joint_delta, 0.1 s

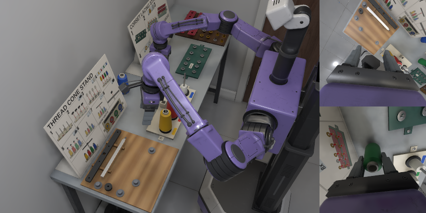R joints 100 26 87 72 -44 -114 -7, 594 -131 78, 0 0 -100, -100 -1 0, 49. L joints 162 59 51 96 63 138 6, 441 365 313, 15 9 -98, 50 -86 0, 64. Torso joints 584. Base. Camera 124 988 1131, 26 -61 -75, -92 -39 0

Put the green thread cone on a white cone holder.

R507500500512509495505494 L501501500501500500500500 B500500500
